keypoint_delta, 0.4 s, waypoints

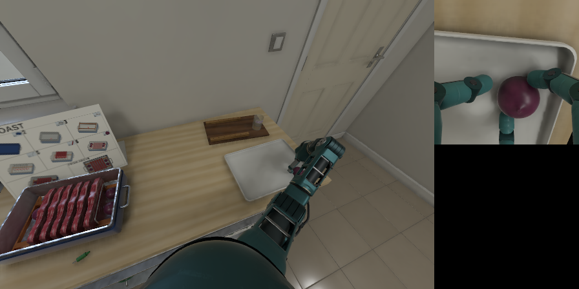R 382 620 424, 1 100 4, -8 4 -100, 48, tips 0 -26 150, 30 17 152, -31 18 152. Base. Head 0 47. Camera 639, 0 73 68, 100 0 0

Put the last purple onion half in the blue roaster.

R500458500500500487502499516t500500500i490495497m510495497
